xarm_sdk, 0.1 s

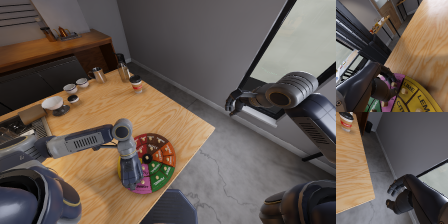R 450 -267 1152, 0 0 -100, 100 2 0, 15, tips 15 32 124, 24 62 126, 6 61 125, -10 40 66, -21 39 59. L 203 157 983, 0 0 -100, 97 24 0, 14, tips 16 -32 125, 24 -61 125, 6 -61 125, -10 -40 65, -21 -39 58. Base. Camera 110 2 1530, 65 2 -76, 3 -100 0
right.set_servo_cartesian([449.7, -267.2, 1151.6, 179.9, 0.0, 91.1])
right.set_gripper_position(131)
right.move_thumb(15.2, 31.9, 124.3)
right.move_index(24.0, 61.9, 125.5)
right.move_middle(6.4, 61.3, 125.4)
right.move_ring(-9.6, 40.2, 65.8)
right.move_little(-21.3, 39.3, 59.3)
left.set_servo_cartesian([203.1, 157.1, 982.8, -179.8, -0.2, 103.9])
left.set_gripper_position(128)
left.move_thumb(15.6, -31.7, 124.6)
left.move_index(23.5, -61.2, 125.2)
left.move_middle(6.4, -61.0, 125.2)
left.move_ring(-10.1, -39.8, 64.9)
left.move_little(-21.1, -38.7, 58.5)
base.move(0.0, 0.0, 0.0)

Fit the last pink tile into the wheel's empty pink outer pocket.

right.set_gripper_position(214)
right.move_thumb(15.2, 23.9, 124.3)
right.move_index(24.0, 69.9, 125.5)
right.move_middle(6.4, 70.3, 125.4)
right.move_ring(-9.8, 40.5, 65.1)
right.move_little(-21.0, 39.2, 58.8)
left.set_servo_cartesian([203.2, 156.7, 988.5, -179.8, -0.2, 103.9])
left.set_gripper_position(226)
left.move_thumb(15.6, -21.7, 124.6)
left.move_index(23.5, -69.2, 125.2)
left.move_middle(6.4, -70.0, 125.2)
left.move_ring(-10.3, -40.0, 65.2)
left.move_little(-20.8, -38.7, 58.4)
base.move(0.0, -0.1, 0.0)
